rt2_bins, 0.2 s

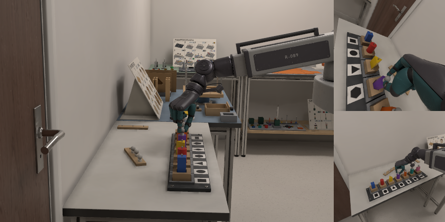R 616 78 110, 5 4 -100, 70 71 6, 0, tips 15 34 121, 15 64 123, 7 33 70, -8 29 65, -17 31 57. Base. Camera 626 1568 504, 3 -98 -22, -100 -3 2

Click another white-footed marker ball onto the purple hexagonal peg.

0 127 128 129 128 128 128 255 128 127 128 128 129 128 128 128 128 128 128 128 128 128 127 128 128 128
